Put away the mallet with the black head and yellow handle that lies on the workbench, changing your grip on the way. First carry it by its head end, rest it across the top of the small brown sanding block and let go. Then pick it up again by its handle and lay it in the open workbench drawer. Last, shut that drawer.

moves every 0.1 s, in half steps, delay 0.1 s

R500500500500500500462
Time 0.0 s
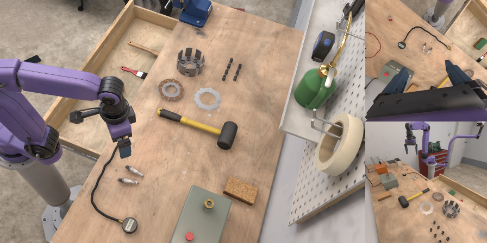C560 R473700347500600500460500592094e406643352

R508506506496492500500
R522514515490478500500
R543528529482460500500
R561540543474444499500
R573546550470432499500
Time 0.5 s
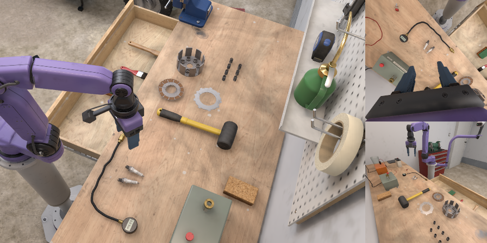C560 R482706353502599487436511576056e414643354

R579548556468426499500
R581548558466426499500
R583550558466424499500
R585550558468424499500
R585548560468424497500
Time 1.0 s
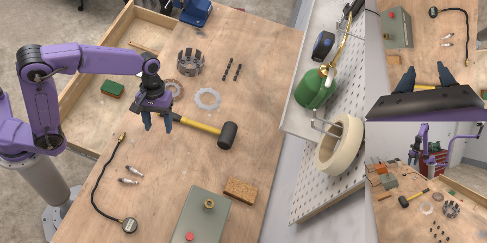C560 R504720369521591463404525509056e434645366

R585546560468424497500
R586546562466426499500
R586548564466426499500
R586548564468424499500
R584546562468426497500
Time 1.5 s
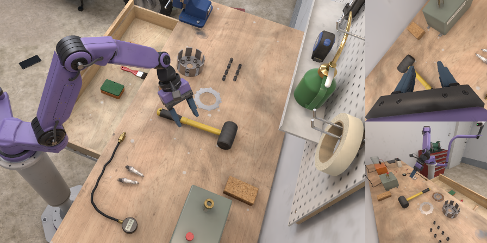C560 R528733387550578462425516436056e450652380

R582544562470430497500
R565536552474442499500
R547526535482458498500
R528514519490476498500
R512504506496490500500
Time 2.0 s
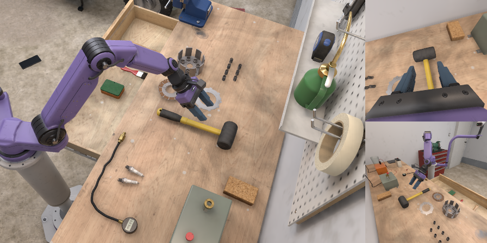C560 R543742399566570474463500407056e460660387

R502500500500498500500
R500498498
hold
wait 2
R502500498
hold
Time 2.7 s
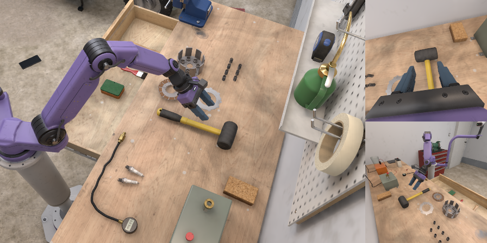C560 R543742399566570474464500407056e460660386

hold
R500502498
R506516496
R514536496
R526558491
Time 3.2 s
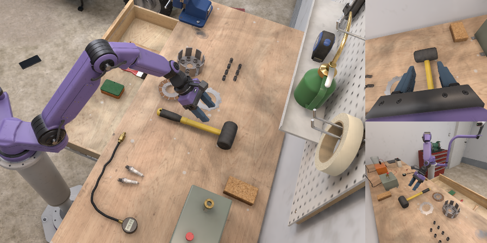C560 R545746398566570474464500407056e462663387

R532574487
R530574487
R526564491
R522552493
R518542494
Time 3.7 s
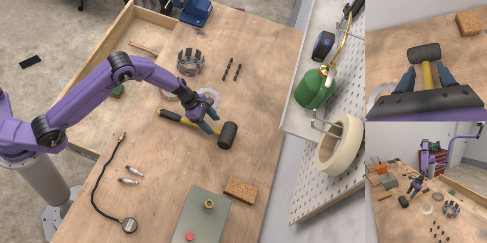C560 R553764396566570474464500407056e473676389

R514536494
R512530496
R506518498
hold
R500500500
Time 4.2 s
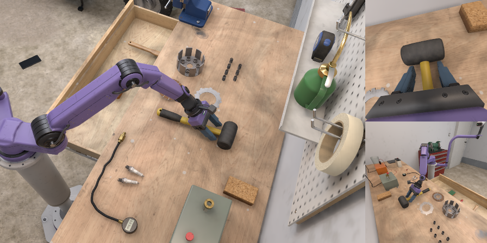C560 R555770394566570474464500407056e476681389

R500500500500500500460
R500500500500500500460
R500500500500500500460
hold
R500500500500500500460
R500500500500500500478
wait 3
R500500500
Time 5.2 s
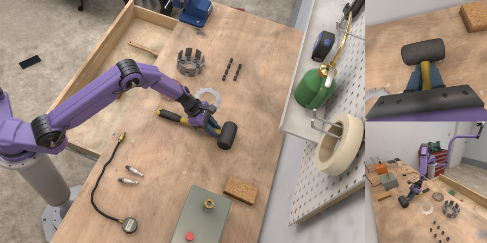C560 R555770395566570474464500407023e476681389

hold
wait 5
R500476500500502500500
R500450496500506498500
R509426476498514496500
R519418452496522496500
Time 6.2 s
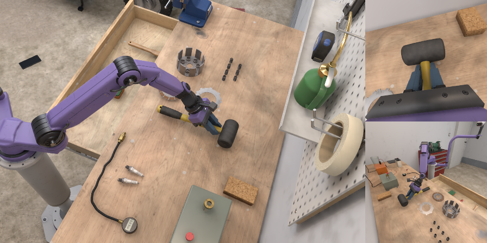C560 R556762392565570470459500409023e474676388

R534438421496530494500
R542470399496534492500
R545490385496536492500
R545494387496536494500
R545496389494534494500
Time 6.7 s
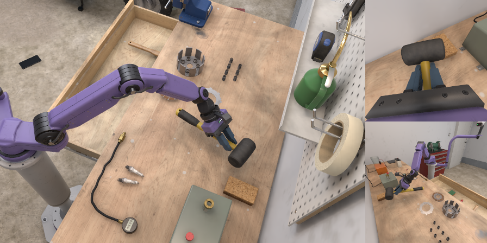C560 R568753362553565446429499429023e480680379

R542500397494532494500
R530506421496524494500
R521512449498514496500
R511506478498506498500
R504500494498502498500
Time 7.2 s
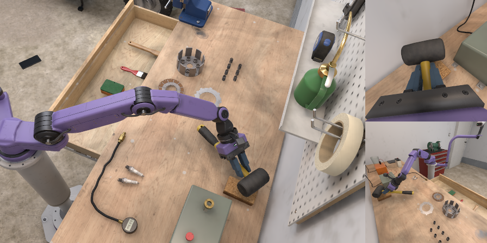C560 R574755346545562436419500442023e487692373

hold
hold
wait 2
R498502480500500498500
R495508462502500498500
R495522460504500498500
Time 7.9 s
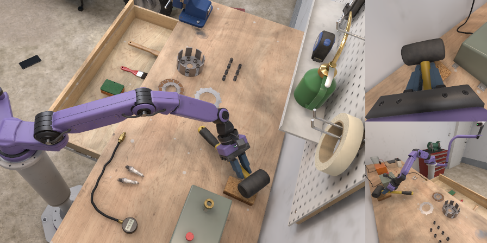C560 R574756343546562436419501442023e487691371

R498532480
R498532490
R500524498500500500519
R500512500
hold
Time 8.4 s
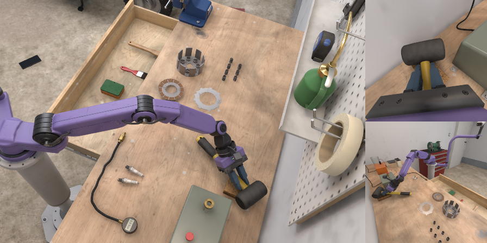C560 R573764339546563438419502442023e489694368

hold
hold
hold
hold
hold
hold
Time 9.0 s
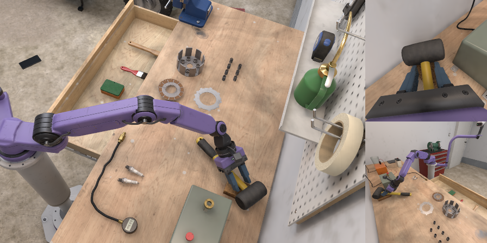C560 R573764339547563438419502442042e488694369

R492478508e492482498
R484454520498500500518
R473442539496500498500
R459440557492502498500
R446454573486502494500
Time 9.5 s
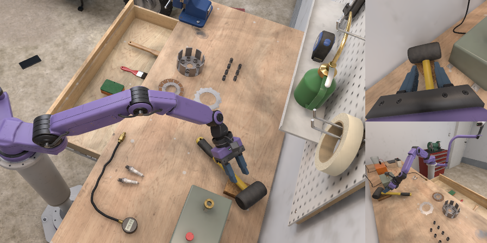C560 R566750349547559434419501442059e483683373

R438474584482500490500
R450490571484500490500
R465498551488500492500
R483502524494500496500
R494500508
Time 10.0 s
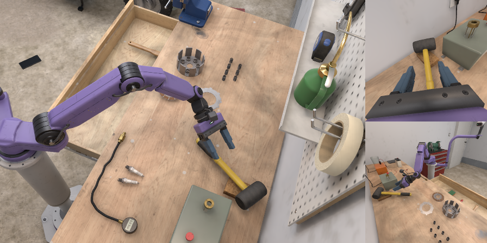C560 R556748363552548429419500441060e478678385

R500500500500500500500
hold
R500504500
R500520500
R500540500
R500558502
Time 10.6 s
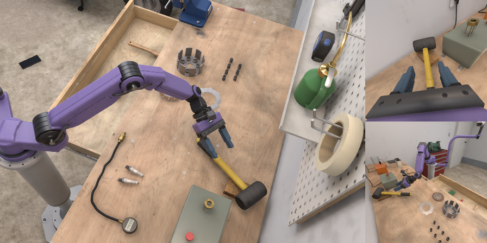C560 R556753363551548429419500441060e479681386

R500568502
R500562502
R498550500
R500542500
R500536500
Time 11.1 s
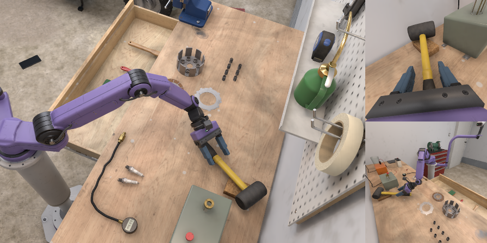C560 R556768364552548429419500441060e483692388

R500520500
hold
hold
R500500498500500500460
R500500500500500500460
R500500500500500500460
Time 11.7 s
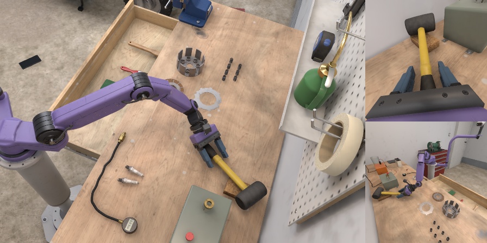C560 R556771364552548429419500441059e484693388

hold
R500500500500500500460
R500500500500500500490
R500500500500500500490
R500500500500500500490
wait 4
R500476500
R500450500
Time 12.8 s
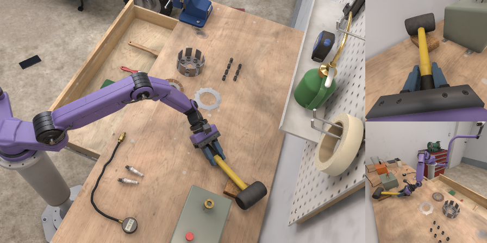C560 R555768364551550430419500441032e483692388

R500418500
R494400506496502498500
R477404527498510498500
R455424547500520498500
R436460570500528500500
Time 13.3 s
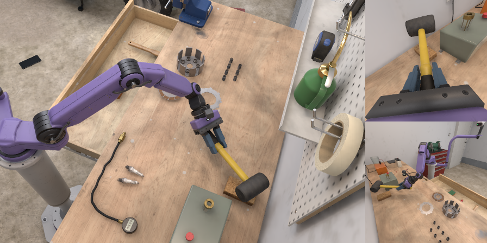C560 R548746371542553426413501451032e475676389

R424492580502532500500
R418508588504534500500e485518560
R416514586504534502500
R412516584504534502500
R408514580504532500500
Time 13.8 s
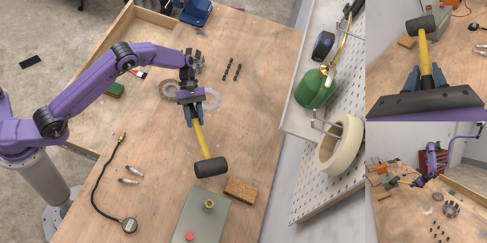C560 R527749392517559421402501480032e471679405

R402514574502532500500
R400514570502532500500
R396514567502530500500
R391512563502528500500
R389512557502528498500
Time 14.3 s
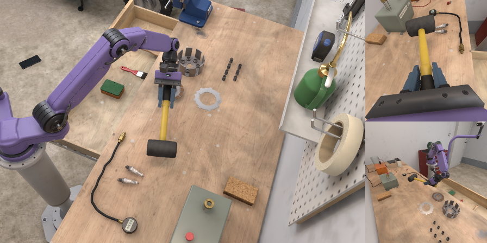C560 R499753412493565425401500510032e463677416

R389512553500526498500
R387512551500526500500
R387510551500526500500
R387510551500526500500
R387514551500526500500
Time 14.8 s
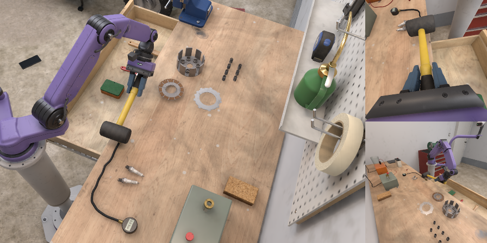C560 R468756427475570433407500536032e452672424

R393526547500526500500
R403536542500522500500
R437542526498514502500
R470544509496506502500
R490528500
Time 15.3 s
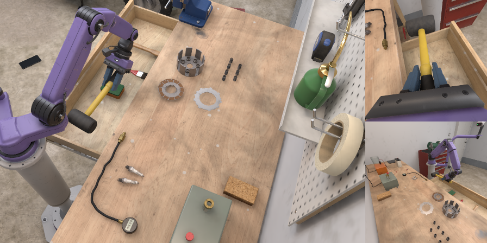C560 R448767436465573442414500551032e446674430

hold
hold
R500498498494500504500
hold
hold
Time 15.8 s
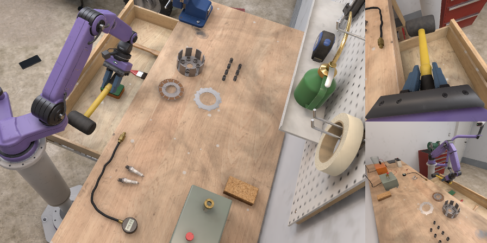C560 R448767436465572441414500551032e446675431

R498498500494500502500
hold
R500510498
R500532498
R500554498496500500500
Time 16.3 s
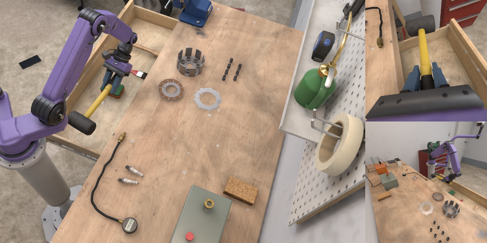C560 R448773436465572440414500551032e447678433

R498572500498502498500
R500580500496502498500
R500582500
R500576498492500502500
R498566500488500504500
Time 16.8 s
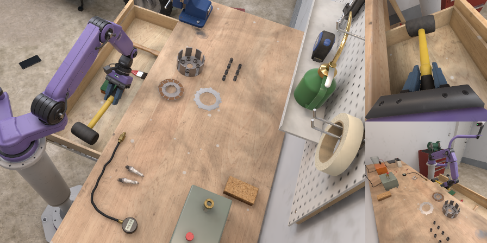C560 R448793436466572440415503552032e450694440

R498558500486500506500
R500552500486500508500
R500546500486500508500
R500540500484500508500
R500530498490500504524
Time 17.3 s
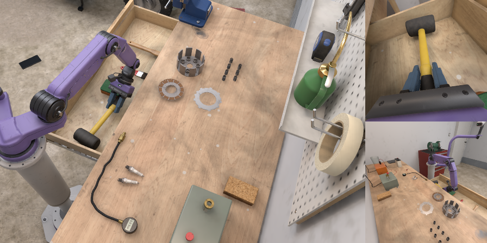C560 R448808436462563432414504551032e451714445

R500512498
hold
hold
R500502500
hold
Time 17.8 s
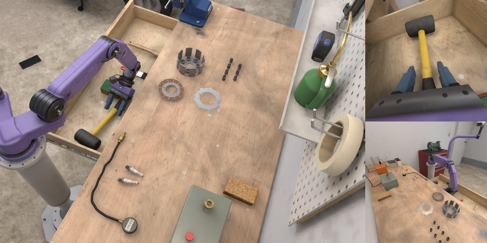C560 R448810436462562431414504551056e451717445

R500500500
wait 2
R502478504
R504450506
R506422510
R504402512500496500460
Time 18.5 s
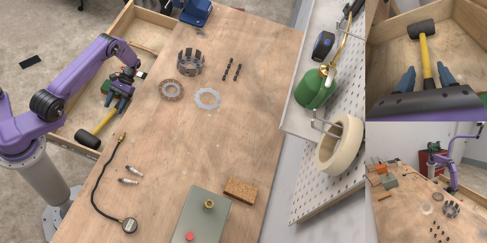C560 R449800437462562432414504551056e451708444

R490398520500486502460e472422495
R471408527498474502460e448434507
R447438535496456500500e419456530
R427472544496442500500
R419492546496436502500
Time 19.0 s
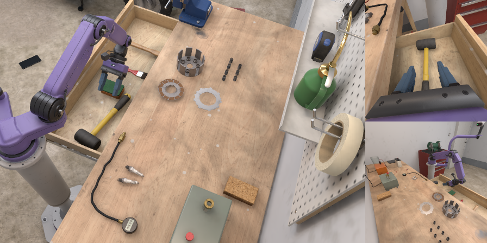C560 R440780444481561423404504527056e434692449

R417498548496436502500
R417500548498436500460
R419500550498436500480
R419498552498436502500
R417500554498436502500
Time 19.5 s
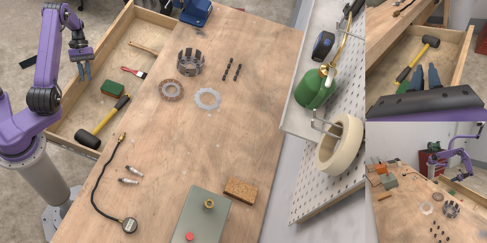C560 R418779458529559425406503466016e401693458

R417502554498436500500
R421506552496438500500
R433526550498438500500
R451554541498440502500
R483580522498452502500
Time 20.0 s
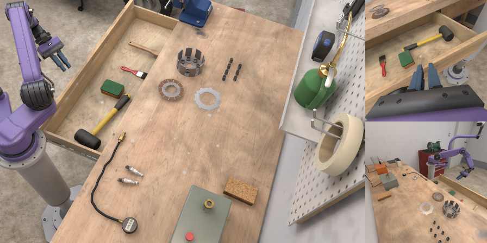C560 R397783472567558453442501418000e374700458

R508594506498466500500
R518578500500478500500
R514554498502488502500
R510528498502494502500
R504508500500498500500
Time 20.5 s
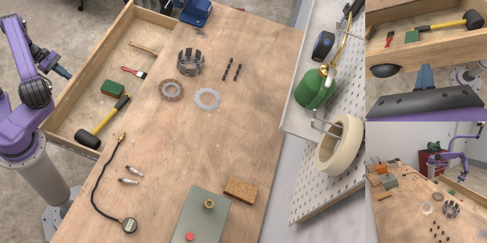C560 R399803473576558471464500407000e370712459

hold
hold
R514500494
R530500487
R538500485
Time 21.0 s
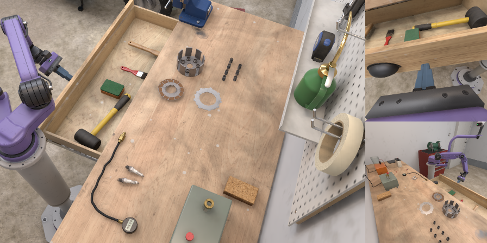C560 R401803472577557471465500406000e372711459

R540500485
R550500481
R577500470e554492495
R599500464
R605500461
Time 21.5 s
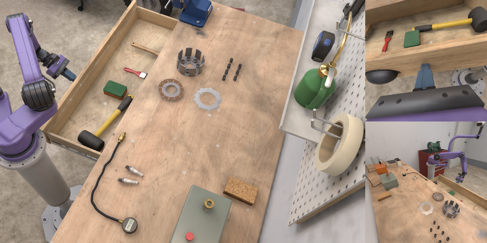C560 R414803467576559472465500406000e381708457

R607500461
R605500461
R605500461
R605500461
R605500461
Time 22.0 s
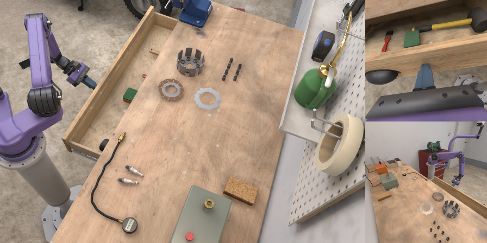C560 R435803459576559472465500406000e398705456

R603500462
R603500462
R603500462
R603500462
R603500462
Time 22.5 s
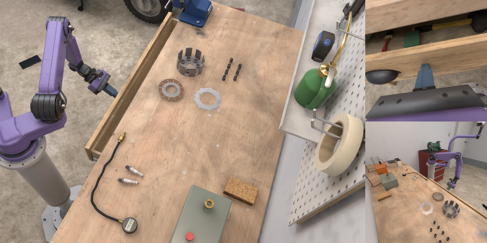C560 R459803450576558471465500406000e418704452

R603500462
R601500464
R589500468
R573500474
R556500481
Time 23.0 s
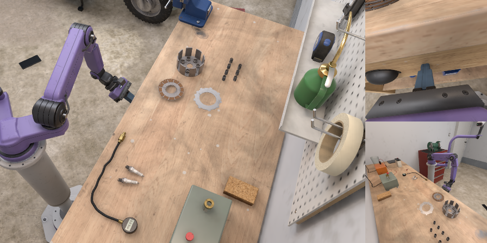C560 R482803442576558471465500406000e435704445

R546500485
R536500487
R532500489
R530500491
R528500491
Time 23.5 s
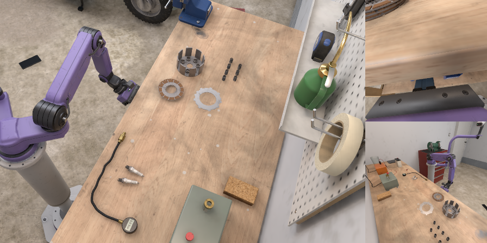C560 R487803440576558471465500406000e440704442

R524500493
hold
hold
R500500502
R476496511500500500540
R441478525500498500540
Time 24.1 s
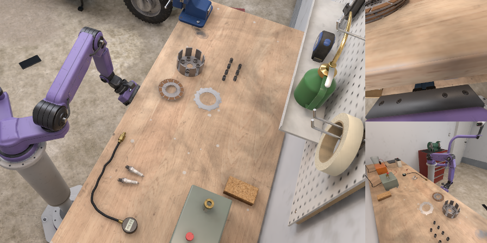C560 R484802441576558471464500407000e438704443

R417456534500498500540
R415440534500500500540
R423434528500500500540
R440446521500500500540
R460462515500500500540
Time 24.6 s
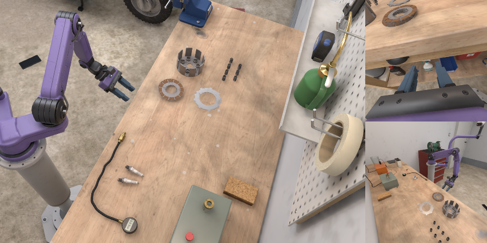C560 R464787449576558472465500406086e420690447

R480480506498500500518
hold
hold
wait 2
R500500502
hold
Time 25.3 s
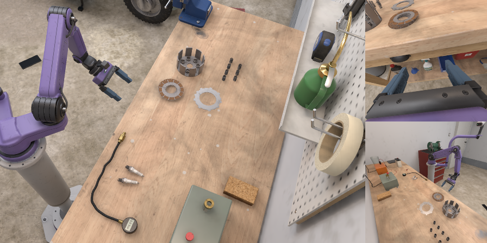C560 R462786449576558472465500406094e418688447

hold
hold
hold
hold
hold
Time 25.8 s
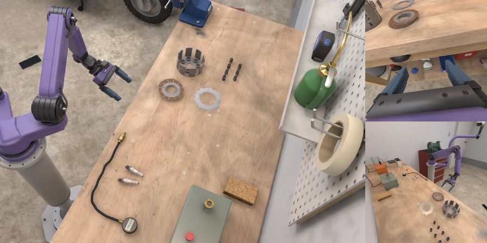C560 R462786449576558472465500406094e418688447

hold
hold
hold
hold
hold
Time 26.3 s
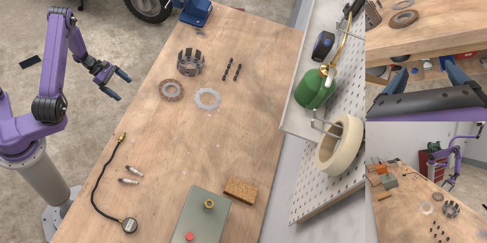C560 R462786449576558472465500406094e418688447

done
